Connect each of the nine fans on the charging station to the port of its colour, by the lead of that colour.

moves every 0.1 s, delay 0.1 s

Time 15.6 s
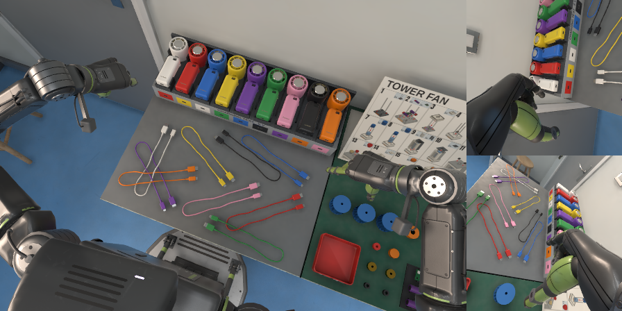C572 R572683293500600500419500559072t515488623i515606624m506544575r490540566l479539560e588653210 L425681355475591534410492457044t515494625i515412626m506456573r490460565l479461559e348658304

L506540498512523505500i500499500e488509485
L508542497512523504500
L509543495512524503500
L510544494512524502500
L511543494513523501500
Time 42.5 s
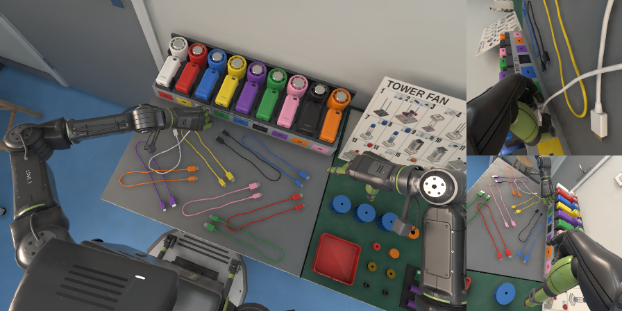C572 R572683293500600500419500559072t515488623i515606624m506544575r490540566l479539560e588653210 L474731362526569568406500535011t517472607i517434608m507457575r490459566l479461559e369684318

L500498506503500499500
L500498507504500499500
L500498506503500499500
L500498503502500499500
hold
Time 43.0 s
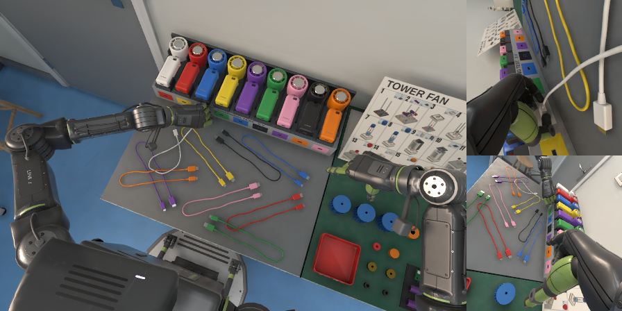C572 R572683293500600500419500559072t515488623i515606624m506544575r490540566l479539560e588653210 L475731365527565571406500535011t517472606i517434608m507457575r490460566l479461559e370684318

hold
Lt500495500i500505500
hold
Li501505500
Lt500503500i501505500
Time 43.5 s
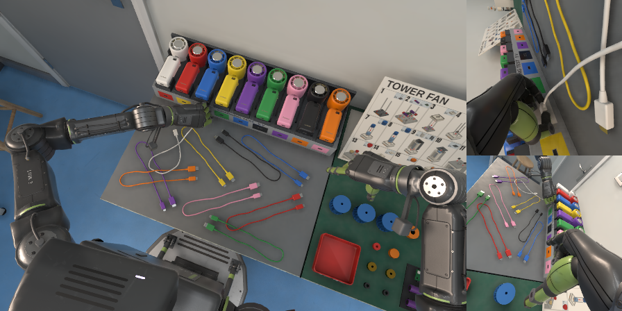C572 R572683293500600500419500559072t515488623i515606624m506544575r490540566l479539560e588653210 L475731365527565571406500535005t517468607i518439608m507457575r490460566l479461559e370685318

Lt501499498i501504498m500499499
Lt501491495i502510494m500500497r500500497l500499498
Lt502483491i503516489l501500497
Lt502483491i504517489m500500497r500500497l501499497
Lt502481490i504519488m500500497r500500497l501499498
Lm500500497r500500497l501499498
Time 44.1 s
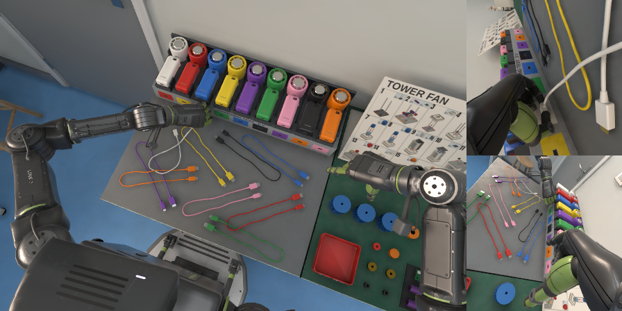C572 R573683293500600500419500559072t515488623i515606624m506544575r490540566l479539560e588653210 L475731365527565571406500535004t518468606i518440608m507457571r490460563l479460556e370685318

Lm500500497r500500497l500500498
Lm500500497r500500497l500500498
hold
L498499498501500502500m500500497r500499497l500499498
L498499497502500504500
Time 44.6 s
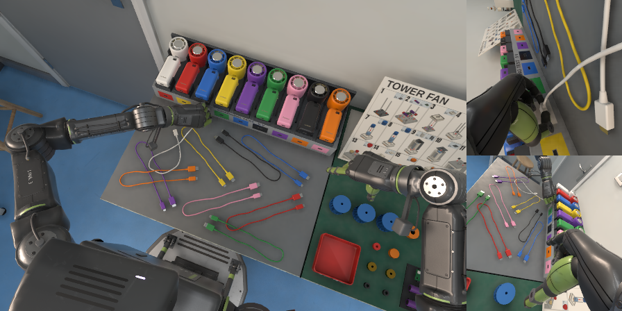C572 R573683293500600500419500559072t515488623i515606624m506544575r490540566l479539560e588653210 L475730365527565572406500535004t518467606i518440608m507457566r490460559l479460553e370684318

L498499496500500501500
L498499496498500497500m500499498r500499499l500499499
L498499496499500496500
hold
L498499497i505520486m500499499r499499499
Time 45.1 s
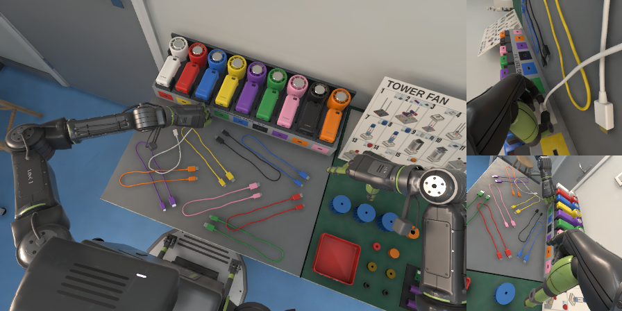C572 R573683293500600500419500559072t515488623i515606624m506544575r490540566l479539560e588653209 L475730365527564572406500535004t517467607i518440609m507456563r490458557l478458551e369685317

hold
hold
L499499501
L501499504
L501499505
Lt501485492i503516490r500499500
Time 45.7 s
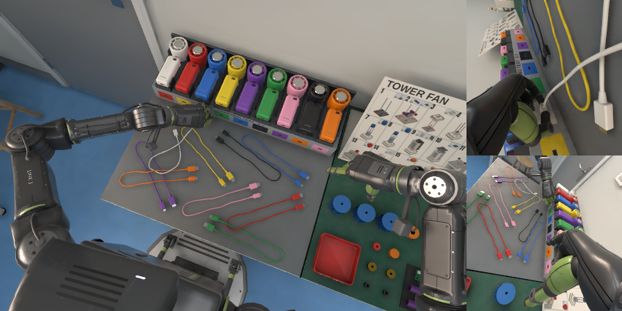C572 R572682293500600500419500559072t515488623i515606624m506544575r490540566l479539560e588653210 L475731365527565571406501535005t518467606i518440609m507455562r490458556l478458551e370684318

L500499502t500495498i501506498r500499500
L499499500t499501500i499499500r500501500
L499499499t499503500i498497500r500501500
L499499499t500506502i499495500
Lt500509501i499491499m500501505r500500503l501502502
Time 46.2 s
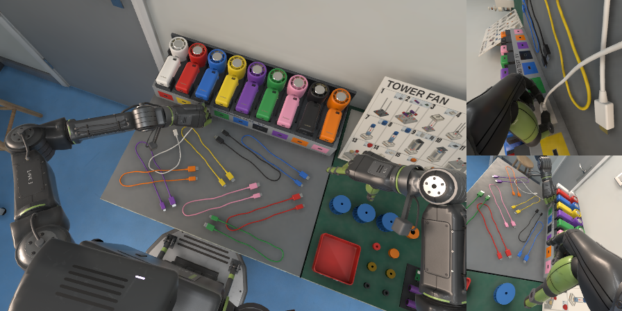C572 R572683293500600500419500559072t515488623i515606624m506544575r490540566l479539560e588653210 L475730365527564572406501535008t517469606i518438609m507455562r490458556l478458551e370685318

L499497497t500504500i499494499m500502507r500501504l500501503
L496491490m500501508r500501507l501502506
L492485482499499500500t500498499i500501500m500500507r500501507l501501507
L487479477496497501500t500496499i501505499r500500504l501501504
L482476477493494502500t500497500i500503500r500500503l500500502
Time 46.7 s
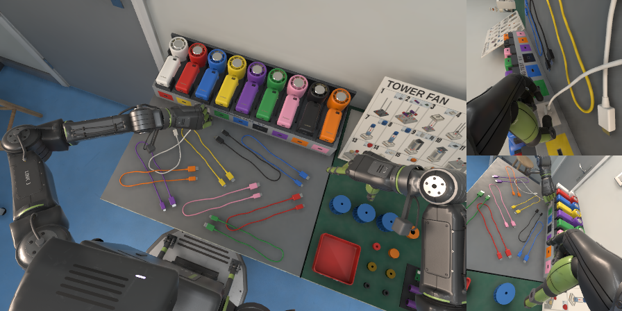C572 R572683293500600500419500559072t515488623i515606624m506544575r490540566l479539560e588653210 L474727361527565571406501534016t517475607i517431608m507456571r490460563l479461557e367684316

L478480485487488504500t500494498i501505498m499500500r500501500l500500499
L476487494481483505500t500499500i500500501m500500501r500500501l500500501
L478492496478481504500t500497498i501505498m500500499r500500499l500500499
L479496494477480503500t500502501i500498501m500500501r500500501l500500501
L482500492477480501500
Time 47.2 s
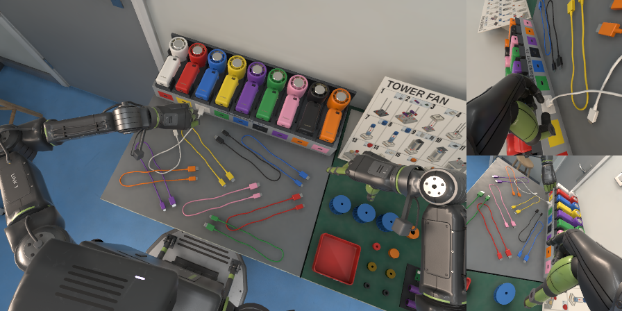C572 R572683293500600500419500559072t515488623i515606624m506544575r490540566l479539560e588653210 L461719353504586551400500507007t517469605i518437606m506456573r490460565l478461559e361677314

L486504490478481499500i499497501e499495500
L490508489478481498500
L493511489480482497500
L494516491486488497500
L494519494493494499500
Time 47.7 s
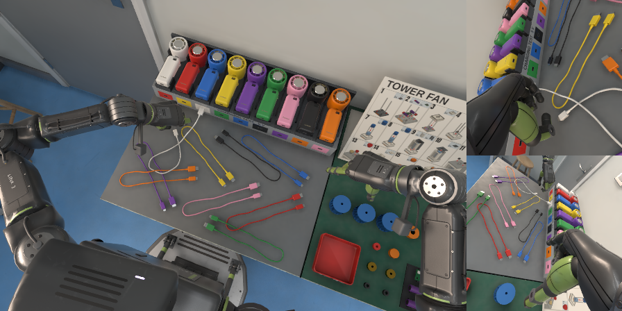C572 R572683293500600500419500559072t515488623i515606624m506544575r490540566l479539560e588653210 L455723347495599515403499474011t517471606i517434607m506456574r490460566l478461560e361677314

L496512497497497500500
hold
hold
L499507501502500502500
L499515503502499504500
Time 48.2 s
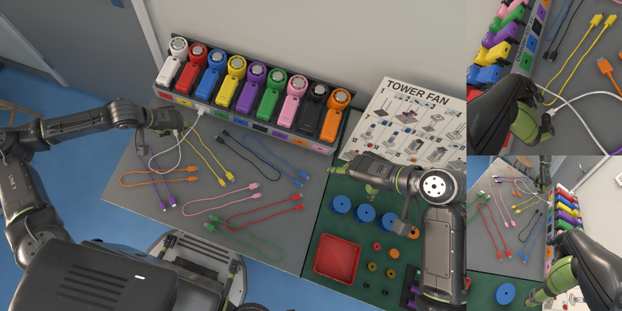C572 R572683293500600500419500559072t515488623i515606624m506544575r490540566l479539560e588653210 L453729345495600508405498468011t517471606i517434607m506456574r490460566l478461560e360679313

L499519504502498505500
L499519504502498504500
L498516502502499502500
L498510501
L498506500
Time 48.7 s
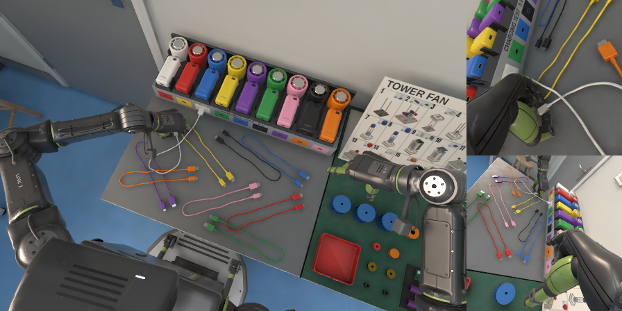C572 R572683293500600500419500559072t515488623i515606624m506544575r490540566l479539560e588653210 L453738348489599511406493465010t517471606i518435606m506456574r490460566l478461560e363683314

Li499499502
L497505499t500495500i500502502
hold
Li500502502
Lt500498500i499497502
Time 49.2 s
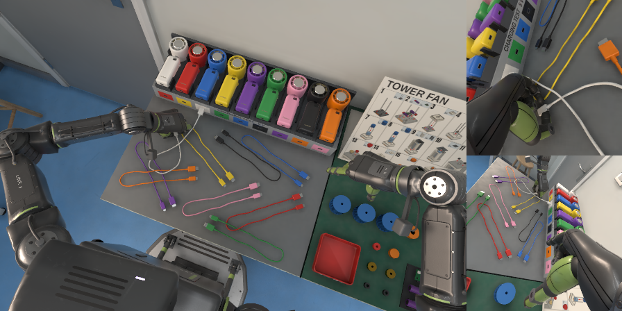C572 R573683293500600500419500559072t515488623i515606624m506544575r490540566l479539560e588653210 L453738348489599512406494465006t517467606i518437606m506456574r490460566l478461560e363683314

Lt500498500
Lt500502500i499498502
Lt500501499i500501502m500500499r500500499l501500499
Lt500499500i500502502m500501500r500499500l501500500
Lt500496500i500500502m500500501r500499500
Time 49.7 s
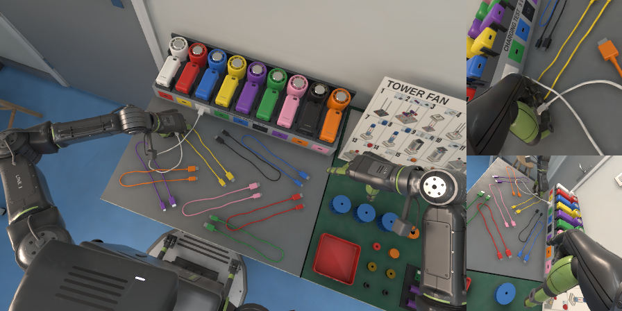C572 R573683293500600500419500559072t515488623i515606624m506544575r490540566l479539560e588653210 L453738348489599512406494465005t517467606i518437605m506457574r490460566l479461559e363683314

Li499497502m500500501r500500501
hold
hold
Lr500500499
Lt500503500m500500499
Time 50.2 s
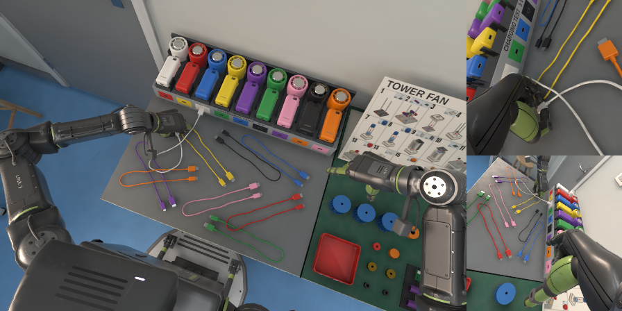C572 R572683293500600500419500559072t515488623i515606624m506544575r490540566l479539560e588653210 L453738348489599512406494465002t517463606i518435605m506457575r490460567l479461560e363683314

Lt501499498i500502501m500500498r500500498l500500498
Lt501495497i501505500m500500497r500500497l500500497
Lt501493496i501506499m500500497r500500497
Li501506499m500500497r500500497l501500497
L496499498m500500497r500500497
